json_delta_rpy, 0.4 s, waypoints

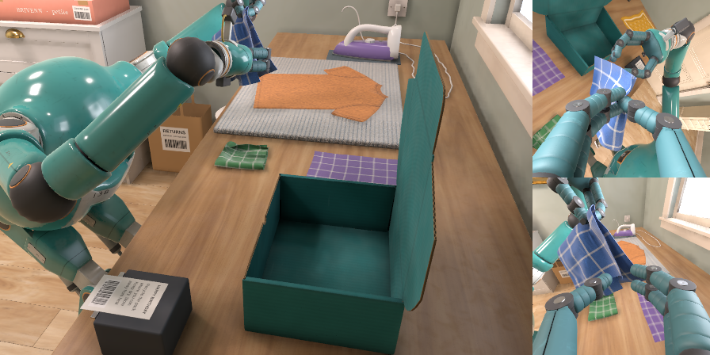R 549 14 1106, -7 97 -24, 100 7 0, 23, tips 0 -21 145, 12 20 146, -12 20 147. L 490 104 1166, 27 -70 -66, -49 -69 54, 0, tips 0 5 144, 12 -3 146, -12 -4 147. Base. Camera 953 -783 1382, -36 77 -53, 91 42 0

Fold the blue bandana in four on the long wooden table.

{"right": {"position": {"x": -2.8, "y": 22.6, "z": -7.1}, "rotation": {"roll": 0.1, "pitch": -0.1, "yaw": -0.1}, "grip": 0.19, "thumb": {"thumb_x": 0.0, "thumb_y": -0.3, "thumb_z": 0.1}, "index": {"index_x": 0.0, "index_y": 0.5, "index_z": -0.2}, "middle": {"middle_x": 0.0, "middle_y": -0.1, "middle_z": 0.0}}, "left": {"position": {"x": -0.2, "y": 0.1, "z": 0.1}, "thumb": {"thumb_x": 0.0, "thumb_y": -27.3, "thumb_z": -18.4}, "index": {"index_x": 0.0, "index_y": 21.0, "index_z": -12.2}, "middle": {"middle_x": 0.0, "middle_y": 25.4, "middle_z": -14.9}}}
